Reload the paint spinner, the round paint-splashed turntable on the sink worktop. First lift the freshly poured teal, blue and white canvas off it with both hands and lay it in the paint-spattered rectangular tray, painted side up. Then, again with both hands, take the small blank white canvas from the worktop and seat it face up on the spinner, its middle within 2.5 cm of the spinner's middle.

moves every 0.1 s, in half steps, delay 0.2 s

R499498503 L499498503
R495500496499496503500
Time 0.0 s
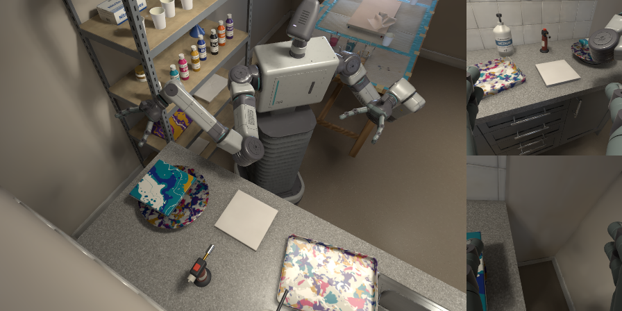C554 R396707436424545453438467571126t500425646i512574647m488574647e512723421 L616698428423525441439502580126t500575645i512426647m488426647e688759508

R487504487499492505500
R475508478501486509500
R466512467502480515500
R457516460500476519500
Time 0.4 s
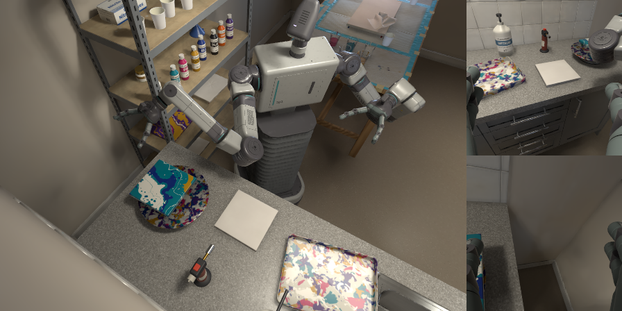C554 R393708433425542449435465567126t500425646i512574647m488574647e510724421 L616698428423525441439502580126t500575645i512426647m488426647e688760508

R453516456501472521500
R450514455502470522500
R450514460503470524500
R451512462503468524500
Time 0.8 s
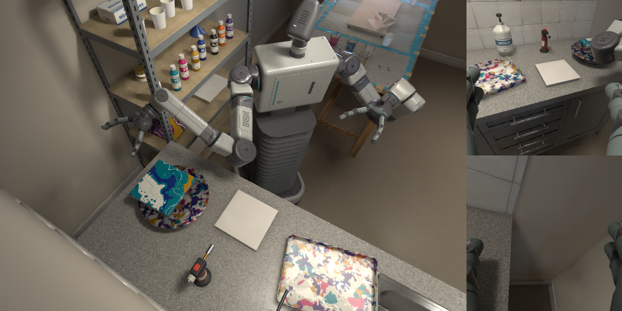C554 R384712423431532435429454554126t500425646i512574647m488574647e502729422 L616698428423525441439502580126t500575645i512426647m488426647e688760508

R452510463503468524500
R452508466503468524500
R454506469503470521500
R455506471506470522500
